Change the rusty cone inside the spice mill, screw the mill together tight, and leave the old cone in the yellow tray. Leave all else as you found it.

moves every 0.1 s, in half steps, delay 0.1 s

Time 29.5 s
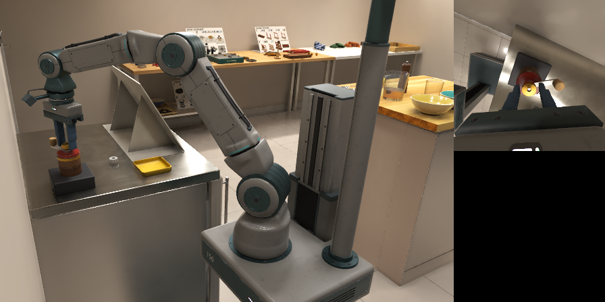C523 R393614510500600500423500564039e476542484

R502500501498614501500
R500500500499614502500
R500500500500614500500
R500500500498614499500
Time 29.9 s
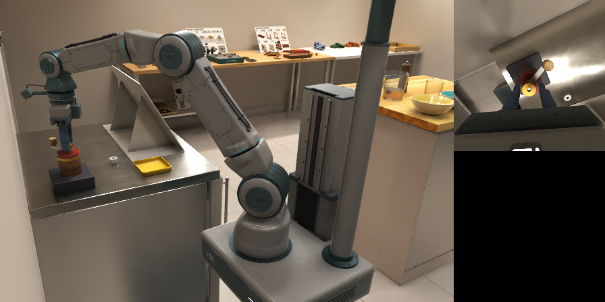C523 R393614510500600500502500600039e475542479

R500500500498614499500
R500500500500614500500
R500500500500614500500
R500500500499614502500
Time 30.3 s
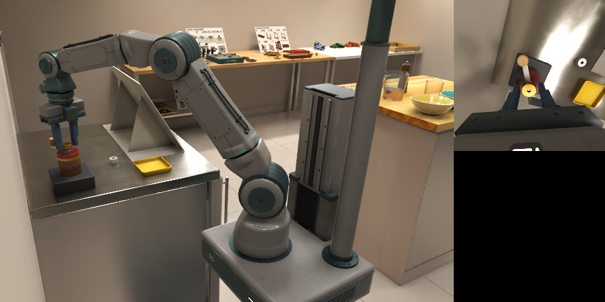C523 R393614510500600500566500575039e473542476

R502500501499614502500
R500500500498614499500
R500500500498614499500
R500500500500614500500
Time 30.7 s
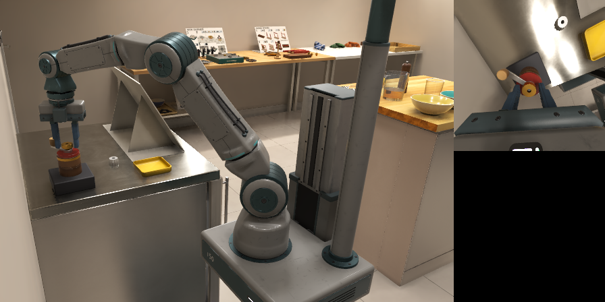C523 R393614510500600500600500494039e471543471

R500500500500614500500
R500500500500614500500
R500500500499614502500
R501500498499614502500
